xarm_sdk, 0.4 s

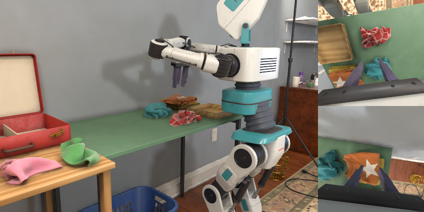R 624 -97 182, 17 -1 -99, 1 -100 1, 58. L 407 154 202, 14 0 -99, -1 100 0, 60. Base. Camera -746 1353 421, 73 -66 -20, -67 -74 0
right.set_servo_cartesian([624.3, -97.4, 182.0, 179.5, -9.6, 0.8])
right.set_gripper_position(388)
left.set_servo_cartesian([407.5, 153.7, 202.3, -179.8, 8.2, -179.5])
left.set_gripper_position(401)
base.move(0.0, 0.0, 0.0)

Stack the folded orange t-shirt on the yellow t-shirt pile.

right.set_servo_cartesian([642.3, -121.9, 149.0, 179.6, -12.3, 0.8])
right.set_gripper_position(302)
left.set_servo_cartesian([407.5, 153.8, 202.3, -179.8, 8.2, -179.5])
base.move(0.1, 0.0, 0.0)
